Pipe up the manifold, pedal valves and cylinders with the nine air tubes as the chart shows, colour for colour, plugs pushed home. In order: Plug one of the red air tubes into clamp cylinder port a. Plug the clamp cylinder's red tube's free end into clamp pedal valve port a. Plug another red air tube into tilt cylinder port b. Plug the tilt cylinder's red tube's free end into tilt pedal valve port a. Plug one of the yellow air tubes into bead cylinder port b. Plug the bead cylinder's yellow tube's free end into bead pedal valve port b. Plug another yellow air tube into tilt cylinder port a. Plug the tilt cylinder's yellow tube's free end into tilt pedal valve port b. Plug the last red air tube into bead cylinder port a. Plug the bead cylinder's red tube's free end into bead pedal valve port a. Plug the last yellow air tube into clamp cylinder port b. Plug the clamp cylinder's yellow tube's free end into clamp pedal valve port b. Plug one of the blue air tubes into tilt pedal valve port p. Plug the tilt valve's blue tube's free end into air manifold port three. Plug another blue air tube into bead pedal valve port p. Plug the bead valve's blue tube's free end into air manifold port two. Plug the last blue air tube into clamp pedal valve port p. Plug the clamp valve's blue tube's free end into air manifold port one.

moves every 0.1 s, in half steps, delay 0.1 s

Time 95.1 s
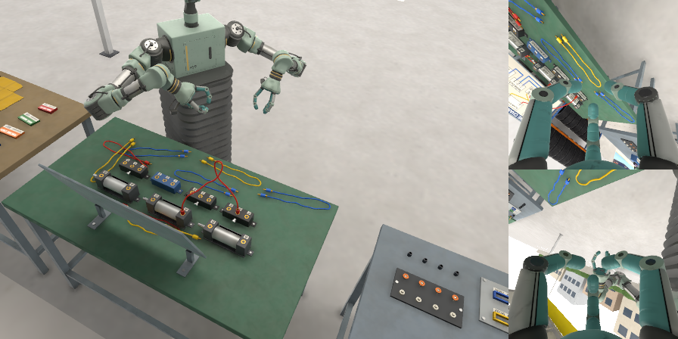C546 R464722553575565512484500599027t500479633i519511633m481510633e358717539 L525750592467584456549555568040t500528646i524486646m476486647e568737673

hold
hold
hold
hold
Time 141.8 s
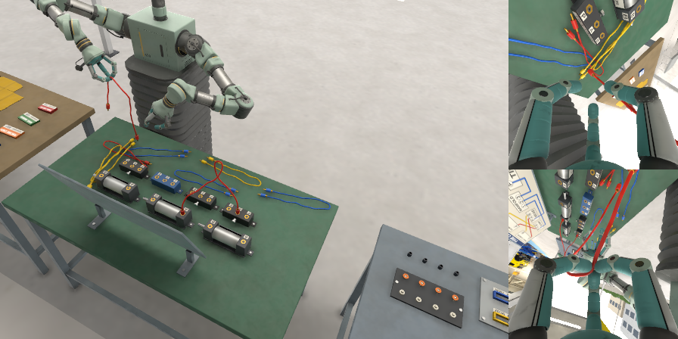C546 R361709575560571463552500585006t500489633i509506632m491507631e280653649 L400752560439579507451469418040t500528646i524486646m476486647e499731571

hold
hold
hold
hold
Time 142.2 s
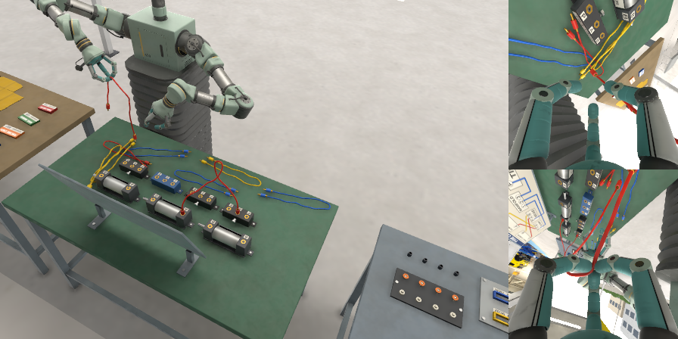C546 R361709575560571463552500585006t500489633i509506632m491507631e280653649 L400752560439579507451469418040t500528646i524486646m476486647e499731571

hold
hold
hold
hold
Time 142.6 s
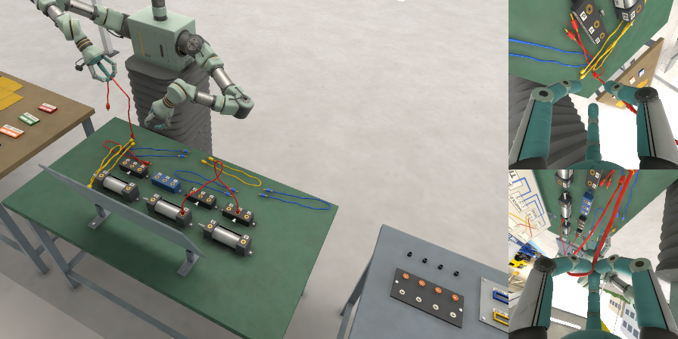C546 R361709575560571463552500585006t500489633i509506632m491507631e280653649 L400752560439579507451469418040t500528646i524486646m476486647e499731571

hold
hold
hold
hold
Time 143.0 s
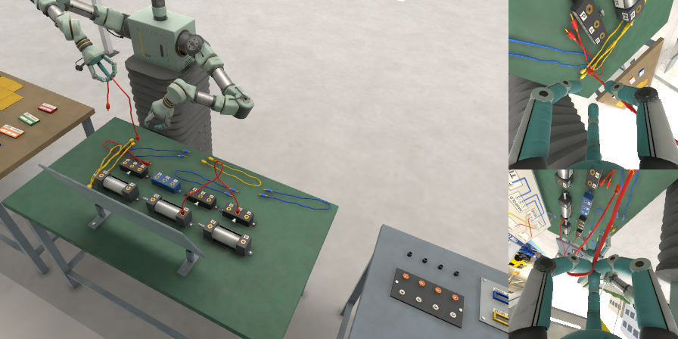C546 R361709575560571463552500585006t500489633i509506632m491507631e280653649 L400752560439579507451469418040t500528646i524486646m476486647e499731571

hold
hold
hold
hold
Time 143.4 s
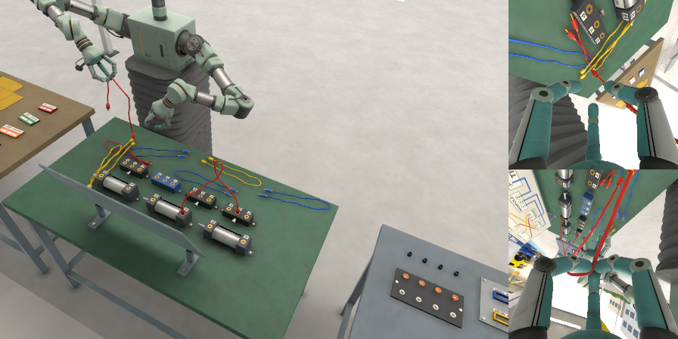C546 R361709575560571463552500585006t500489633i509506632m491507631e280653649 L400752560439579507451469418040t500528646i524486646m476486647e499731571

hold
hold
hold
hold
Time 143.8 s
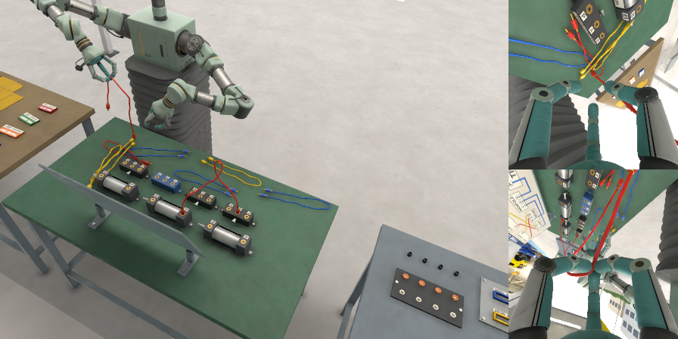C546 R361709575560571463552500585006t500489633i509506632m491507631e280653649 L400752560439579507451469418040t500528646i524486646m476486647e499731571

hold
hold
hold
R500522508 L496520507
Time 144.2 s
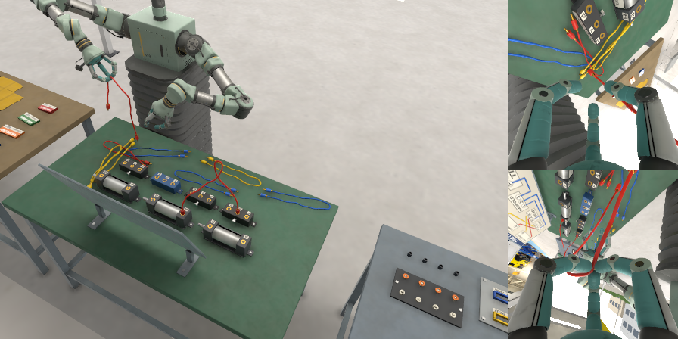C546 R361709575560571463552500585006t500489633i509506632m491507631e280653649 L400752560439579507451469418040t500528646i524486646m476486647e499731571

R501548510 L491546513
R500576515e493530481 L485582521
R498590517e487542477 L482604526
R498586517e487544477 L481614528
